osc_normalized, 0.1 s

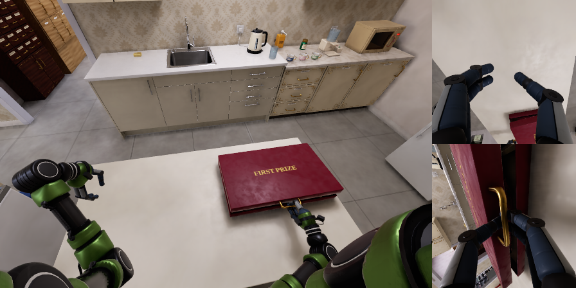R 399 -412 93, 81 5 -59, -59 -4 -81, 0, tips 0 -5 143, 12 2 146, -12 2 146. L 473 442 290, 0 0 -100, 95 -30 0, 35, tips 0 27 145, 12 -26 147, -12 -26 147. Base. Head -6 49. Camera 113 -8 929, 65 -7 -75, -10 -100 0

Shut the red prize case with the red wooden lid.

[0.000, 0.000, 0.000, 0.000, 0.000, 0.000, 1.00, 0.000, 0.000, 0.000, 0.000, 0.000, 0.000, 0.000, 0.000, 0.000, 0.000, 0.002, -0.001, 0.000, 0.000, 0.000, 0.43, 0.000, 0.000, 0.000, 0.000, 0.000, 0.000, 0.000, 0.000, 0.000, 0.000, 0.000, 0.000, 0.000, 0.000]
